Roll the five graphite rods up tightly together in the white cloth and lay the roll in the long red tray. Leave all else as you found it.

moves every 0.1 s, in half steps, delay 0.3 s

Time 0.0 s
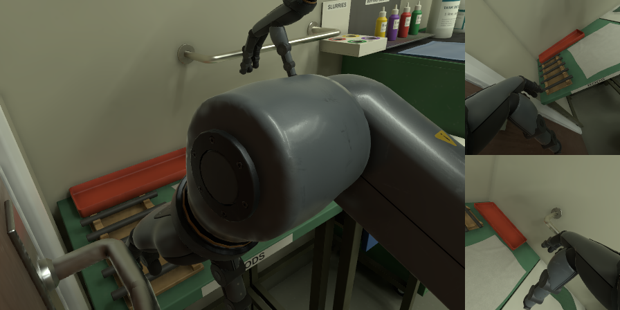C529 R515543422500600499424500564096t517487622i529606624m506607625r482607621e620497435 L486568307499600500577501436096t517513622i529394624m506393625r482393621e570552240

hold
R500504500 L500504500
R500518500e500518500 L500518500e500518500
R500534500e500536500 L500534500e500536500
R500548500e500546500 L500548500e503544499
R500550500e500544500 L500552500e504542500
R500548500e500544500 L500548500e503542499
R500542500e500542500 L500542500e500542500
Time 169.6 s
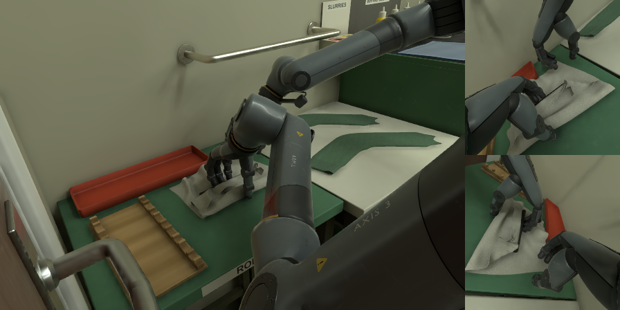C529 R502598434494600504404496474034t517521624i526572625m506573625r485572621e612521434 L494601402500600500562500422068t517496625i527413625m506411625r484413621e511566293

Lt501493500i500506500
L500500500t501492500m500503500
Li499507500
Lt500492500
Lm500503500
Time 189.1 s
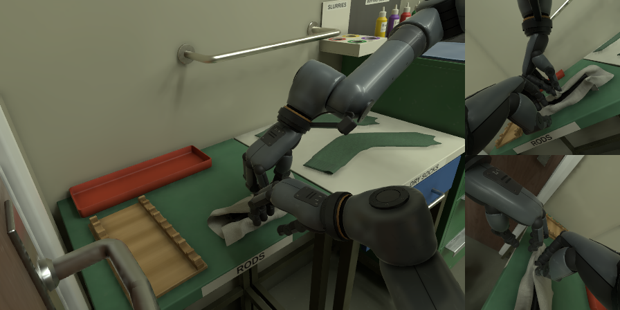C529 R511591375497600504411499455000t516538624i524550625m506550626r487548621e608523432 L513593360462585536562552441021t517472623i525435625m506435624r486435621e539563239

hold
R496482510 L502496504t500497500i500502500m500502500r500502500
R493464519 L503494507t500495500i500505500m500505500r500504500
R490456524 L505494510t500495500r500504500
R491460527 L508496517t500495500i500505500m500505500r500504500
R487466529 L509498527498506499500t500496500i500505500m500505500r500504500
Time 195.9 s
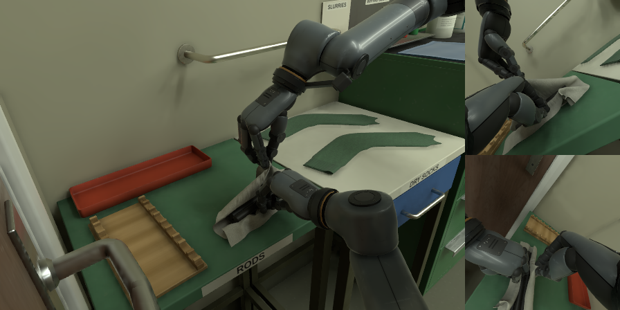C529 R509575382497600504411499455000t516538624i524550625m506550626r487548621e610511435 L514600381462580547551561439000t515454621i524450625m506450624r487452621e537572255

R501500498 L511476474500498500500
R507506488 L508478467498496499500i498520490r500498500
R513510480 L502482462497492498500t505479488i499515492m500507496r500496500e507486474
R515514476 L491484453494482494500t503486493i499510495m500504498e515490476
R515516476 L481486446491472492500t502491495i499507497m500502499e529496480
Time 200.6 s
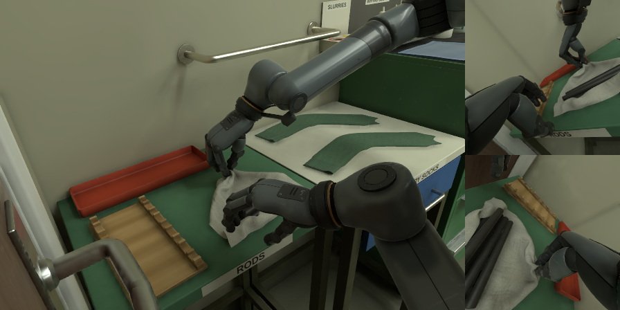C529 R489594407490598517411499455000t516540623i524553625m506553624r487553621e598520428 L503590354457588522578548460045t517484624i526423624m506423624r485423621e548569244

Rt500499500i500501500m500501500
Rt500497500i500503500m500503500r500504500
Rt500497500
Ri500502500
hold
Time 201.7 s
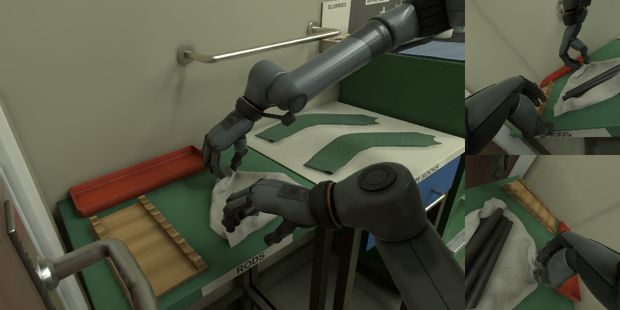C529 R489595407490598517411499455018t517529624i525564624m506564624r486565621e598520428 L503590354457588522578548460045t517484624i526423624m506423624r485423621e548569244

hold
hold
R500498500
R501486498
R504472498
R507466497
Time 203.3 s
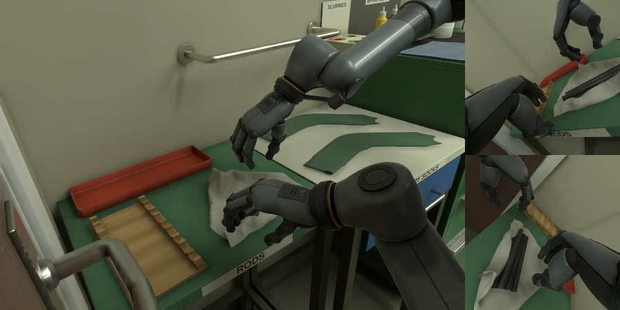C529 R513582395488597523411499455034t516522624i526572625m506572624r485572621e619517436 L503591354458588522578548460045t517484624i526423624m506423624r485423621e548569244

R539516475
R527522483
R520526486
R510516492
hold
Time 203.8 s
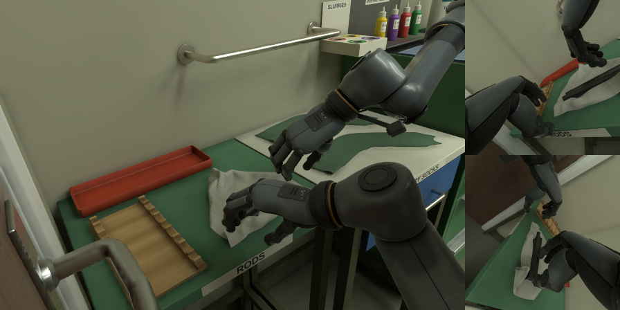C529 R527585387481591536410499456034t516521624i526572625m506572624r485572621e627524436 L503590354457588522578548460045t517484624i526423624m506423624r485423621e548569244

R500500500
hold
R499504502502500501500
R498516503
R497530505
R497532505
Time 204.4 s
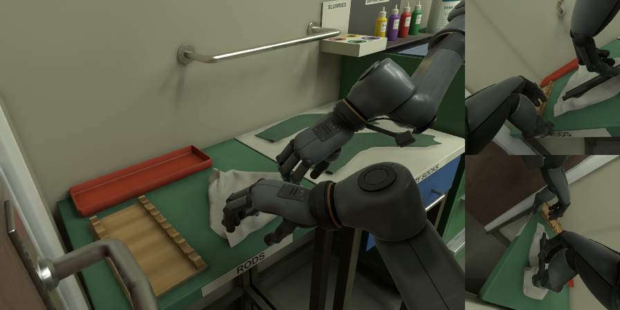C529 R530588385481592536410499456034t516521624i526572625m506572624r485572621e628526435 L503591354457588522578548460045t517484624i526423624m506423624r485423621e548569244

R500526504
R501518503
R500514500
hold
hold
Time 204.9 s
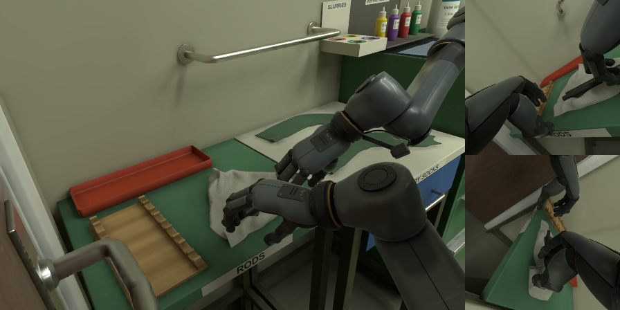C529 R529594386481591536410499456034t516521624i526572625m506572624r485572621e629530434 L503590354457588522578548460045t517484624i526423624m506423624r485423621e548569244

R500500500
Rt500506500i500495500m500495500r500495500
hold
Rt500506500i500495500m500495500r500495500
Rt500505500i500495500m500495500r500495500
Ri500495500m500495500r500495500
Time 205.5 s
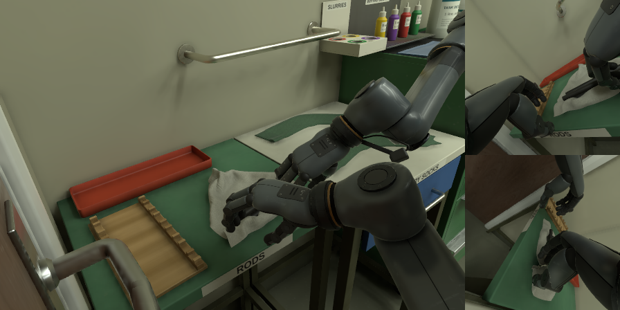C529 R529596386481591536410499456032t516522624i526571625m506571624r485571621e629531434 L503590354457588522578548460045t517484624i526423624m506423624r485423621e548569244

Rt500504500i500495500m500495500r500495500
Rt500505500i500495500m500495500r500495500
Rt500505500i500495500m500495500r500495500
Rt500505500i500495500m500495500r500495500
Rt500505500i500495500m500495500r500494500
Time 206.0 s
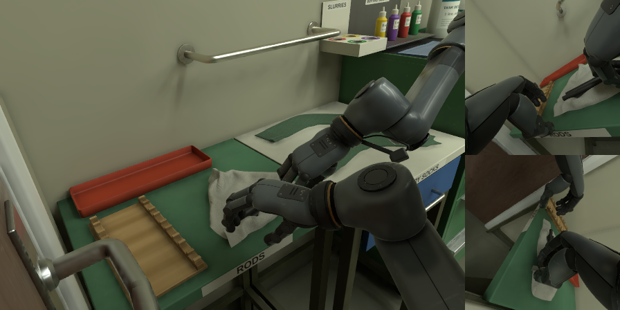C529 R529596386481591536410499456015t516531624i525562625m506562625r486562621e629531434 L503590354457588522578548460045t517484624i526423624m506423624r485423621e548569244

Rt500505500i499495500m500495500r501494500
Rt500505500i499494500m500495500r501494500
Rt500505500i499494500m500495500r501494500
Rt500505500i499494499m500495500
Rt500506500m500495500r500497499
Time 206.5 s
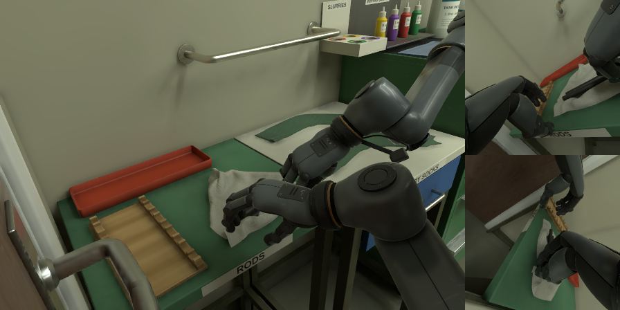C529 R529596386481591536410499456000t517539624i524554625m506554625r487553621e629531434 L503590354457588522578548460045t517484624i526423624m506423624r485423621e548569244

Rt502511496i499493497m500497498
Rt503524490i499485494m500493496r500499500
Rt506536482i498478490m500489494
Rt506537480i498476488m500488494
hold
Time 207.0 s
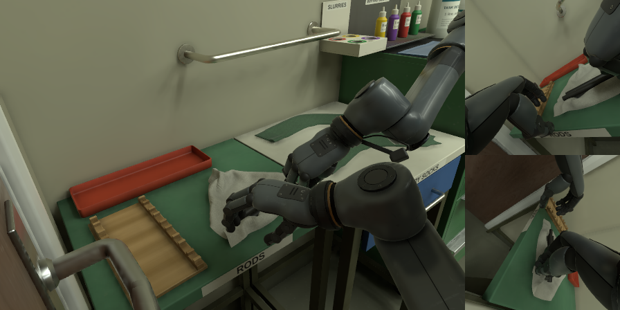C529 R529596386481591536410499456000t516542625i524551625m506550625r487548621e629531434 L503590354457588522578548460045t517484624i526423624m506423624r485423621e548569244

hold
Rm500488493
hold
R507494497
R513488494e504486505
R516488493e506484506
R515492495e508494502
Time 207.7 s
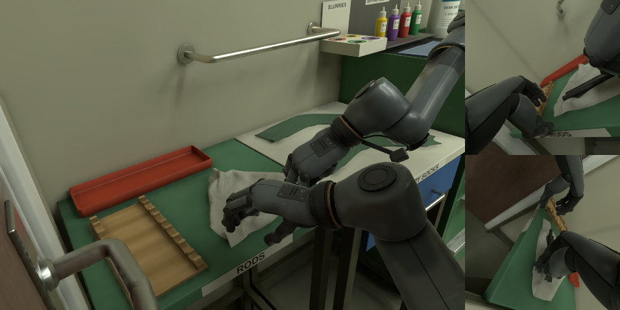C529 R529596386481591536410499456000t514544623i524548624m506550625r487547621e629531434 L503591354457588522578548460045t517484624i526423624m506423624r485423621e548569244

R514494492497500498500
R514494492495500497500t503498500i500502500m500501499r500504500
R515496495493500496500t502497500i500504501m500502500
R515496495491500495500m500502500
R515496495487500494500t501505498i500498499m500500499
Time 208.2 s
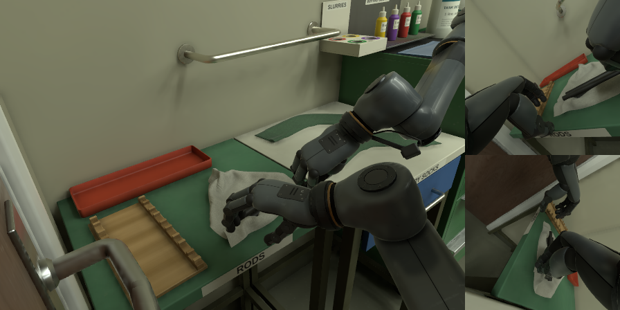C529 R533594384481592535410499456000t514544624i524549624m506550625r487547621e631529435 L503590354457588522578548460045t517484624i526423624m506423624r485423621e548569244

R513498494487500494500t500504498i500498499m500499499
hold
Rm500499500
hold
hold
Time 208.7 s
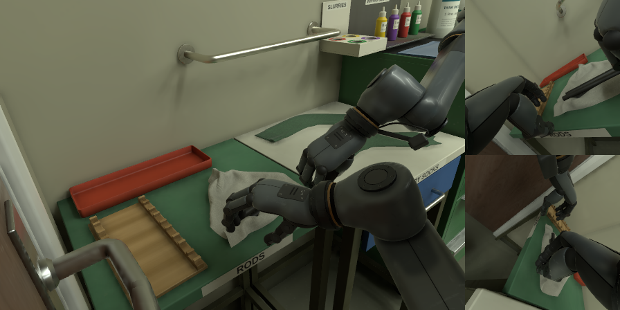C529 R537593382486595526410499456000t515542623i524552625m506552625r487551621e634526436 L503590354457588522578548460045t517484624i526423624m506423624r485423621e548569244

R492494505509492505500t501503499r500501500
R486490508518486509500t501497500i500504500m500505500r499506500
R483492508520484510500t500486501i502517502m500514501r499510500
R483496508519486511500t500481500i502518500m500518500r498518500
R484502511517486510500i501514500
R484506514517486510500t501491500m500507500
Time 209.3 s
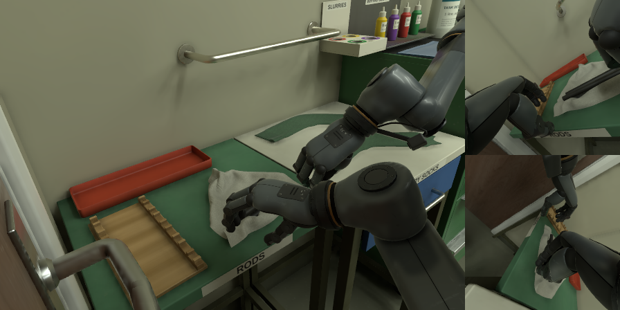C529 R535592384480592533413499450000t516540623i524554625m506554625r487555621e633526436 L503590354457588522578548460045t517484624i526423624m506423624r485423621e548569244

R484508514514488511500m500503500
R487510511511492509500t501499501
R490512508507494504500i500500499
R494514506
R495516504
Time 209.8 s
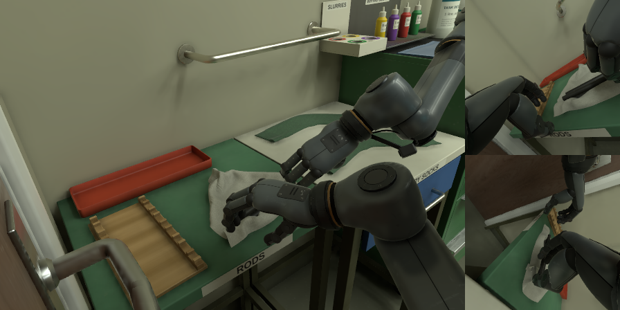C529 R529593388466583543420499439033t516522623i526571625m506571625r485571621e633528435 L503590354457588522578548460045t517484624i526423624m506423624r485423621e548569244

R496518502
R498522503
R501522503
R502514501
hold
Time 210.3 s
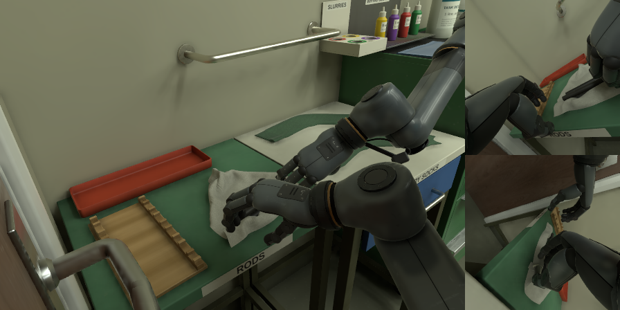C529 R528597389465583544421499438033t517522624i526571624m506571625r485571621e632531434 L503590354457588522578548460045t517484624i526423624m506423624r485423621e548569244

hold
Rt500503500i500498501m500497500r500497500
R498500499t500504499i500499500m500499499r500495500
Rt501511498i500495499m500497499r500495500
Rt500503500i500498500m500499500
Rt501507499i500495500m500497500r500497500
Rt500499501i500497501m500497501r500499500
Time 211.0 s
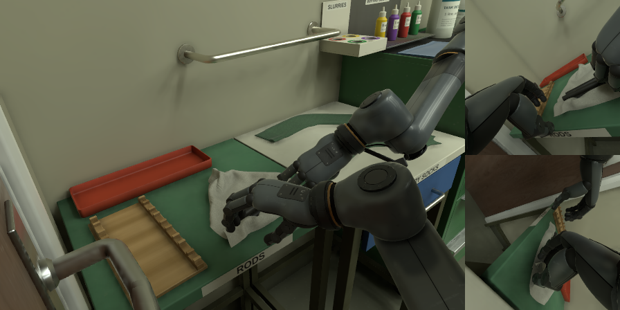C529 R528599389465583544421499438029t517524624i526570625m506570625r486568621e632532434 L503590354457588522578548460045t517484624i526423624m506423624r485423621e548569244

R498500499t500506499i500496499m500498500r500497500
Rt501515495i499491497m500495498r500497500
Rt499498501i500501500m500498500r500501500
Rt499496502i500501501m500498501r500499500
Rt499493502i500503501m500501501r500497500
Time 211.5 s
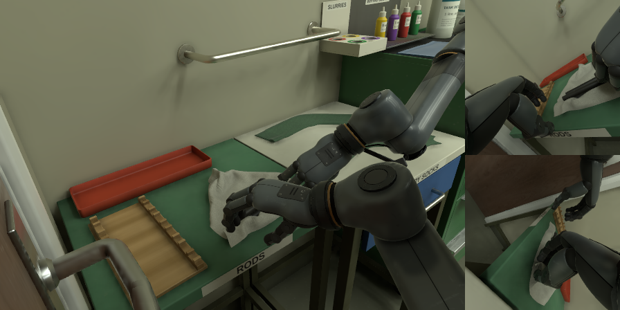C529 R528599389465583544421499438018t517531623i525564625m506566625r486564621e632532434 L503590354457588522578548460045t517484624i526423624m506423624r485423621e548569244

Rt501506498i500496499m500498499r500495500
Rt500501500i500499500m500499500r500498500
Rt501507498i500497499m500497499r500498500
R497500501t500497501i500501501m500499500
Rt500499500r500498500
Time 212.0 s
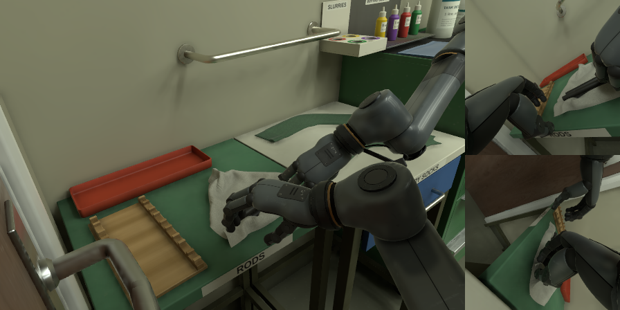C529 R528599389465583544421499438010t517536622i525561624m506563624r486560621e632532434 L503590354457588522578548460045t517484624i526423624m506423624r485423621e548569244

Rt501510497i500494498m500497499
Rt500499501i500498500m500499500r500501500
Rt500501500i500498500r500499500
Rt501507497i500495498m500497499r500498500
Rt502519492i499488496m500494498r500497500
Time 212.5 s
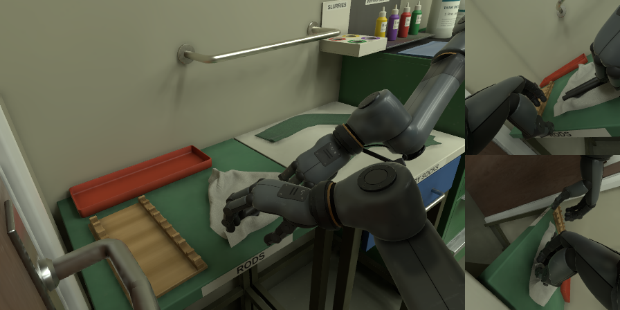C529 R527599389465583544421499438002t518541621i525558623m506560624r486558621e632532434 L503590354457588522578548460045t517484624i526423624m506423624r485423621e548569244

Rt499495502i500501501m500500501r500501500
Rt500496502i500502501m500502501r500499500
Rt501505499i500496499m500499500r500498500
Rt500496502i500501501m500499501r500502500
Rt499497502i500500501r500497500
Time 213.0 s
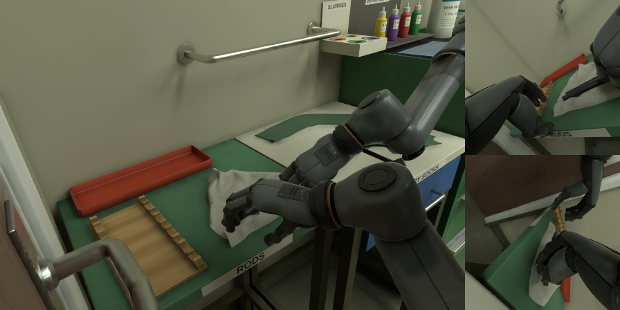C529 R527599389465583544421499438000t517543621i524557624m506557623r487556621e632532434 L503590354457588522578548460045t517484624i526423624m506423624r485423621e548569244

Rt500500502i500497501m500496501r501494500
Rt500504500i500495500m500495500r501494500
Rt500506500i499494500m500494500r501494499
Rt500506500i499493499m500494500
Rm500494499
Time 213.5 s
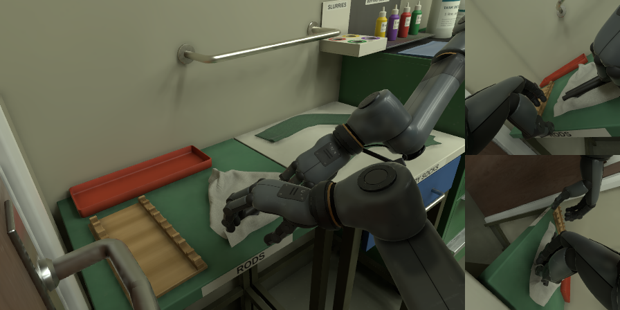C529 R527599389465583544421499438002t517538624i524557625m506557625r487554622e632532434 L503590354457588522578548460045t517484624i526423624m506423624r485423621e548569244

Rt501512496i499491497m500496498
Rt503527489i499483493m500492495
Rt506539481i498476489m500488493
Rt507541479i498475488m500487493
hold
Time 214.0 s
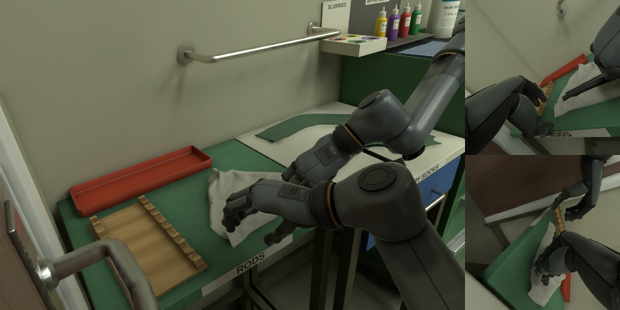C529 R527599389465583544421499438000t516540625i524553626m506552626r487548621e632532434 L503590354457588522578548460045t517484624i526423624m506423624r485423621e548569244

hold
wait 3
R502494497
R507488493
R511486493
R511486493
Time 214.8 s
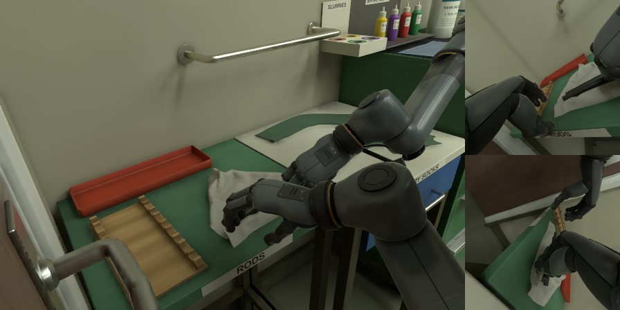C529 R527599388465583544421499438000t515542625i524551625m506553626r487548621e632532434 L503590354457588522578548460045t517484624i526423624m506423624r485423621e548569244

R511488493498502499500
R511490493495504497500e502488504
R510492495490506494500e499482506
R511492493487506490500
R513492494484508488500
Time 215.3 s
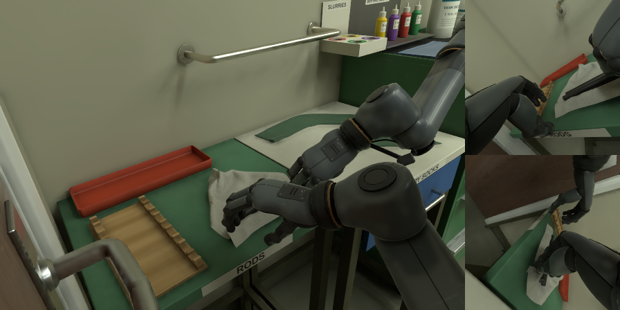C529 R530596387466584543421499439000t515542624i524551625m506553626r487548621e633530434 L503590354457588522578548460045t517484624i526423624m506423624r485423621e548569244

R512494496484508488500
R507496497488504493500
hold
hold
hold
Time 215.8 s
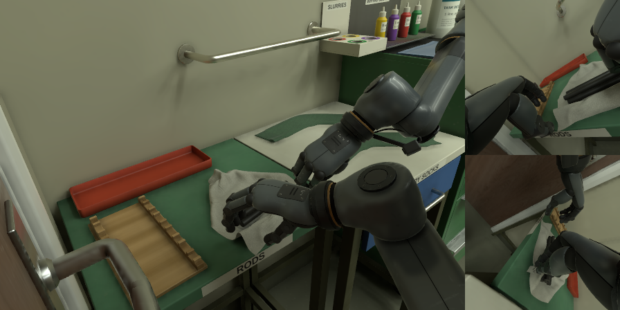C529 R533594385476591534417499444000t515542624i524551625m506553626r487548621e633526436 L503590354457588522578548460045t517484624i526423624m506423624r485423621e548569244

hold
L515504491505502508500t500503500i500497500m500497500r500497500
L532508482509504515500e505476468
L537514482508504517500e503474469
L529520487507504516500e502482478
L522534490508506514500
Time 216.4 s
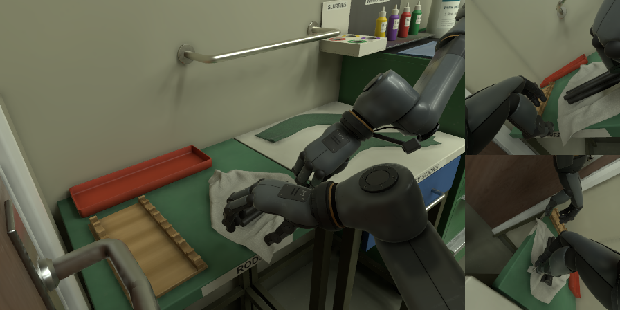C529 R533594385477591533417499444000t515542624i524551625m506553626r487548621e633526436 L505591353455586524576551460047t517485624i526422624m506421624r485421621e549566240

R502500501500502500500 L518544494507506511500
L508542498505504508500
R500500500 L501536503
L495526509
L487518513
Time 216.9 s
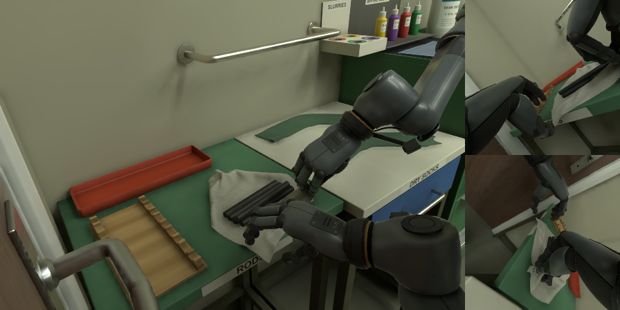C529 R534594385477591533417499444000t515542624i524551625m506553626r487548621e633526436 L511598350446578532567563461050t517486623i527421624m506420624r484420621e548563237

L484510514
L486502515
L488494516
L488490516
hold
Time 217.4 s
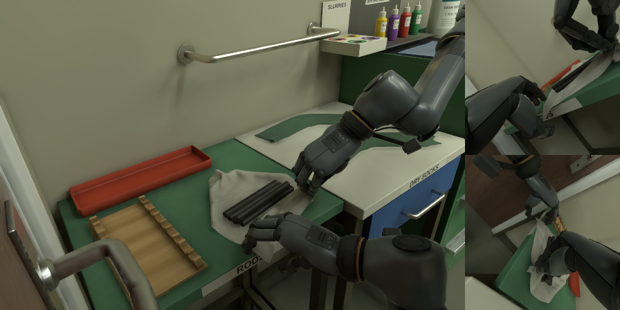C529 R534594385477591533417499444000t515542624i524551625m506553626r487548621e633526436 L509604353445577533566564461050t517486623i527421624m506420624r484420621e547566240

hold
hold
hold
hold
hold
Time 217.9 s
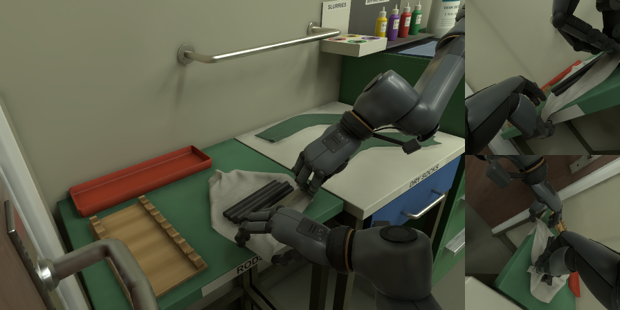C529 R534594385477591533417499444000t515542624i524551625m506553626r487548621e633526436 L507603355445577533566564461050t517486623i527421624m506420624r484420621e546567242

L498496499t500498500i500502500m500502500r500502500
L498494499t500494500m500501500r500505500
L500494500t500497500m500502500r500502500
L500496500t500495500i500504500m500505500r500505500
L501496498t500496500i500504500
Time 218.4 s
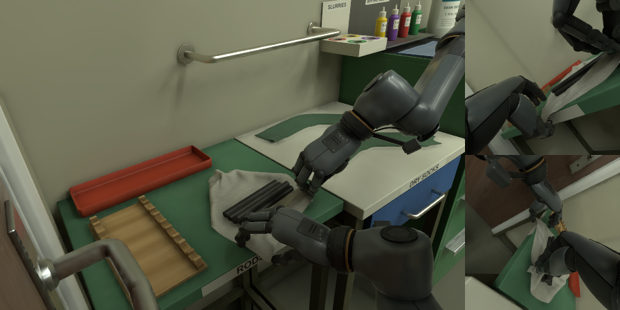C529 R534594385477591533417499444000t515542624i524551625m506553626r487548621e633526436 L507602355445577533566564461048t517486624i526421624m506421624r485421621e546567242

Li500504500m500505500
Lt500494499i500503500m500501500r500504500
L500498500t500499500i500501500m500502500r500501500
Lt500498500i500501500r500505500
Lt501489498i499507499m500504499
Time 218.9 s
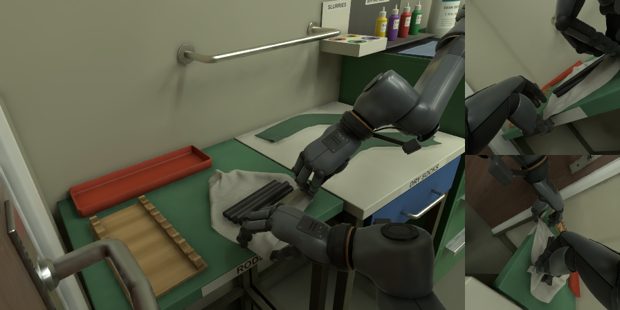C529 R534594385477591533417499444000t515542624i524551625m506553626r487548621e633526436 L507601355445577533566564461037t517480624i526426624m506426624r485426621e547567242

Lt500501500i500500501m500500501r500501500
Lt500493499i500504500m500503500r500503500
Lt499505501i500499500m500501500r500498500
Lt500501501i500503500m500503500r500501500
L501500498t500501500m500501500r500504500
